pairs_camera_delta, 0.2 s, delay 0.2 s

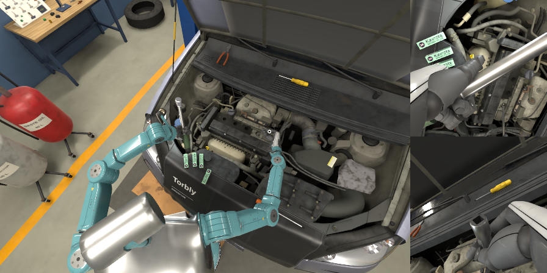R 348 -38 1152, -59 -52 61, 74 -66 16, 0, tips 8 51 121, 18 44 122, 6 46 61. L -51 -48 953, 86 -37 33, 12 -49 -87, 0, tips 64 -96 79, 22 -36 64, 5 -37 54. Base. Camera 2006, -7 -48 -88

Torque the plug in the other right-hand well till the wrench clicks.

R: position x=+1 y=+13 z=+2 rotation rx=+1.4 ry=-0.3 rz=+1.2 grip=+1 thumb thumb_x=+13 thumb_y=+5 thumb_z=-2 index index_x=+0 index_y=+1 index_z=+1 middle middle_x=+0 middle_y=-1 middle_z=+1 | L: position x=+0 y=-1 z=-1 rotation rx=+0.2 ry=-0.7 rz=+0.3 thumb thumb_x=-1 thumb_y=+0 thumb_z=+0 index index_x=+0 index_y=-2 index_z=-4 middle middle_x=-1 middle_y=-4 middle_z=-1 | base forward=+0 left=+0 turn_left=+0.0
